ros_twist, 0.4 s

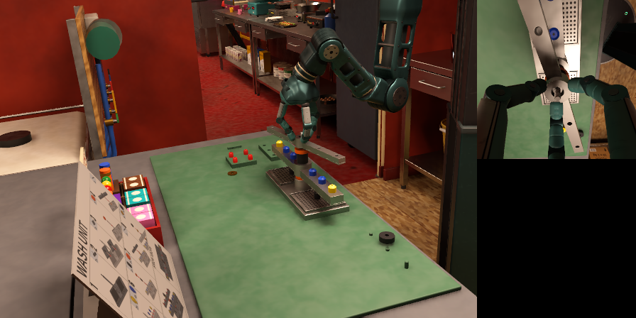R 331 171 1056, 0 0 -100, -99 10 0, 28, tips 0 -23 152, 22 13 152, -16 9 151. Base. Camera 184 1394 1487, 24 -90 -37, -97 -22 -9

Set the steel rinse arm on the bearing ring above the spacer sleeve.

twist: {linear: {x: 0.000, y: 0.000, z: -0.013}, angular: {x: 0.01, y: 0.00, z: -0.34}}
gripper: {position: 0.013}
thumb: {thumb_x: 0.000, thumb_y: 0.000, thumb_z: 0.000}
index: {index_x: 0.000, index_y: 0.000, index_z: 0.000}
middle: {middle_x: 0.000, middle_y: 0.003, middle_z: 0.000}
cmd_vel: {linear: {x: 0.000, y: 0.000}, angular: {z: 0.000}}
